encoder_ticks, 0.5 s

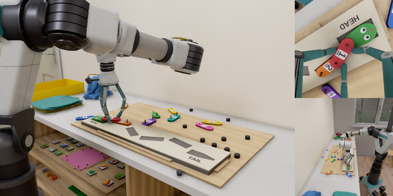R joints 67 49 -72 112 -107 96 -118, 440 -156 45, 0 -2 -100, 100 -5 0, 41, tips 0 -28 199, 23 14 199, -22 14 199. Torso joints 340. Base. Camera -555 -499 409, 95 18 -26, 17 -98 -2
2813,2604,1229,3321,832,3135,710,41,0,-28,199,23,14,199,-22,14,199,340,0,0,2048

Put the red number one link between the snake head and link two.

2821,2602,1232,3323,837,3147,717,57,0,-38,200,33,19,199,-32,19,200,340,0,0,2048
